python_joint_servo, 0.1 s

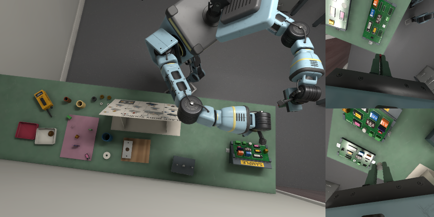R joints 128 24 -106 75 -72 87 51, 572 -156 230, 0 -1 -100, -6 -100 1, 17. L joints 118 11 -90 57 -84 96 -79, 605 89 235, 0 -1 -100, -82 57 0, 5. Torso joints 464. Base. Camera 425 -571 1302, -18 14 -97, 62 78 0
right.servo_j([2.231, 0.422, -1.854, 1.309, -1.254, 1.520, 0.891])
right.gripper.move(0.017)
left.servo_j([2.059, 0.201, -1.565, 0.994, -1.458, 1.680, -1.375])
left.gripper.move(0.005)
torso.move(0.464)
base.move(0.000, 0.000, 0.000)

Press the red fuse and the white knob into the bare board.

right.servo_j([2.214, 0.360, -1.830, 1.287, -1.256, 1.523, 0.797])
right.gripper.move(0.000)
left.servo_j([2.056, 0.310, -1.563, 1.078, -1.464, 1.683, -1.441])
left.gripper.move(0.000)
